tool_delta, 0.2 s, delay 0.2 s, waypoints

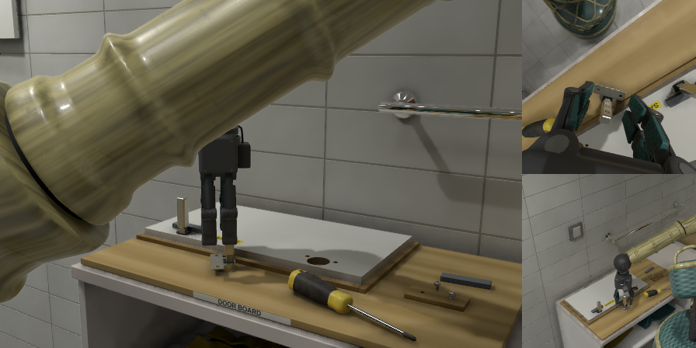R -65 262 840, 0 100 0, -11 0 99, 60. Camera 344, 0 21 98, 100 0 0

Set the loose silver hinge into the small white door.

R500500510500500499499
